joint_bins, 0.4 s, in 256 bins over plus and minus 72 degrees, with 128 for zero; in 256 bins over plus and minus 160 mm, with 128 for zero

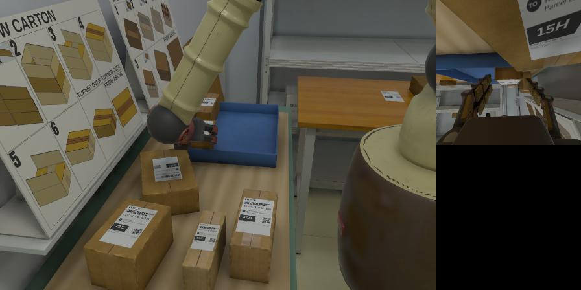R joints -6 19 56 75 -67 68 -32, 566 -182 96, -4 -86 -51, 100 -5 0, 83. Torso joints 258. Camera 409 708 542, 10 -88 -47, -99 -10 -1

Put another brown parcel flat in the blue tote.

117 122 121 131 144 133 118 255 128
